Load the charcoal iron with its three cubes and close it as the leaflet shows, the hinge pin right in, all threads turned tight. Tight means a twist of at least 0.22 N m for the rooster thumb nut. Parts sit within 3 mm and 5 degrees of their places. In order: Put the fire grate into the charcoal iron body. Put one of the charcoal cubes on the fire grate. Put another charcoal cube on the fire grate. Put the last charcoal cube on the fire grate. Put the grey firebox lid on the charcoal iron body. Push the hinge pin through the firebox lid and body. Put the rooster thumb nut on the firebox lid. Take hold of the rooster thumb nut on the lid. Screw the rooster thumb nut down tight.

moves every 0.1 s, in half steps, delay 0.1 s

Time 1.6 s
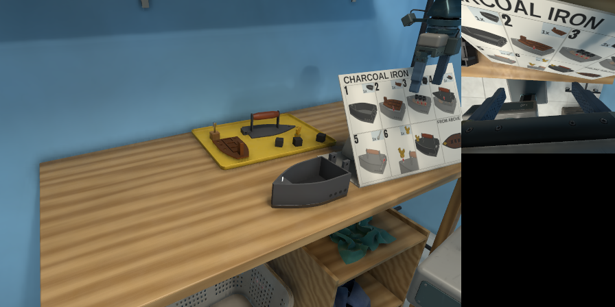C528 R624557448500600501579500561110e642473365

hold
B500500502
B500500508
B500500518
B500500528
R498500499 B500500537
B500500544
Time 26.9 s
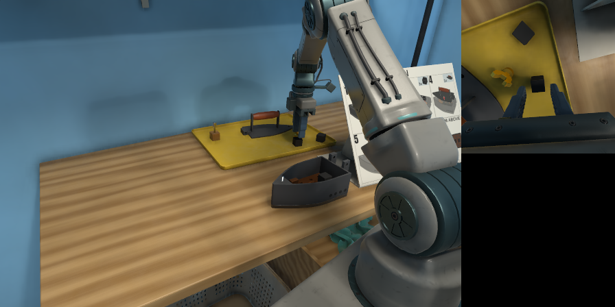C528 R555610488500600500521500402040e550509410

R502536501
R500522500
R500510500500500500460
hold
hold
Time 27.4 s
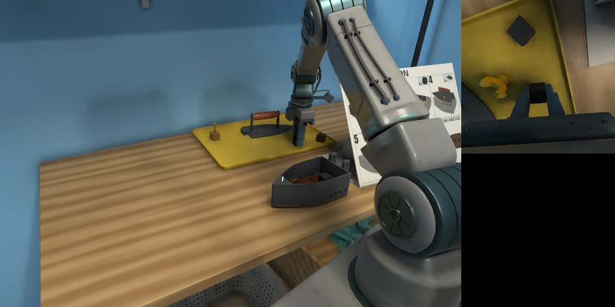C528 R555615488500600500522500402024e550512412

hold
R500496500
R500476500
R496452495
R474444473500498500500
R451454442500494500500
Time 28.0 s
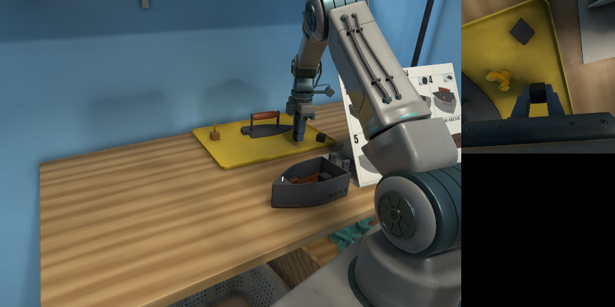C528 R554609487500600500522500402024e550509410

R440464413500488500500
R448466392500486500500
R473466381500486500500
R498466375498486499500
R517468375497486501500
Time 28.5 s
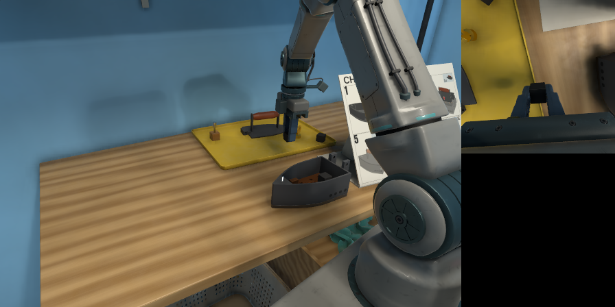C528 R543600463500600501532501405024e547493392

R524468374497484501500
R530474373498484499500
R531482374498484499500
R534502378498486499500
R532524393498488499500
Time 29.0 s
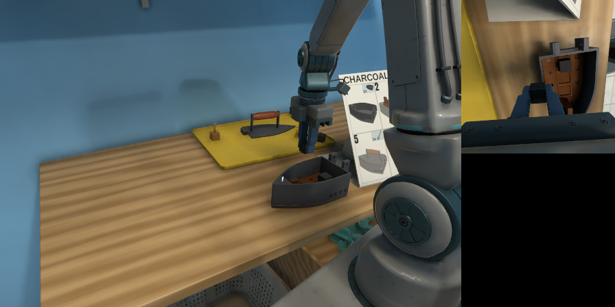C528 R550594431500600501544501410024e556478367

R521550431498492499500
R509568473
R502562497
R502544501
R500520500
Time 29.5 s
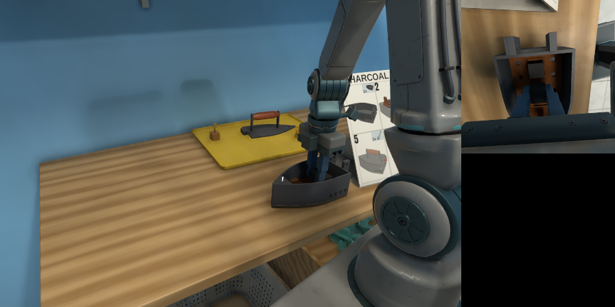C528 R553607419501600500548499412024e558477365

hold
hold
hold
R500504500
R500510500
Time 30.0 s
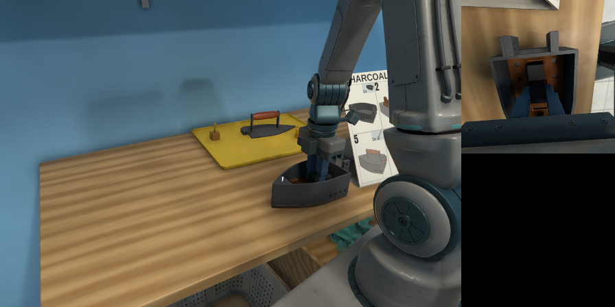C528 R553608419500600500548500412024e557478368

R500514500
R500514500
R500510500
R500504500502500501512
hold
